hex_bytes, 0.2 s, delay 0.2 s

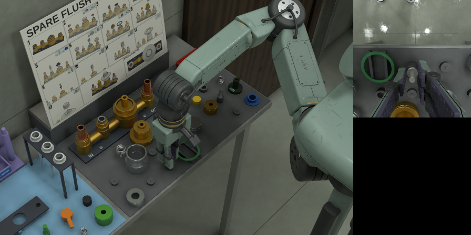R 28 1197 891, 0 100 0, -70 0 -72, 19. Camera 1246, 3 76 65, 100 -4 0

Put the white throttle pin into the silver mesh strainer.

800800760800800800DD0
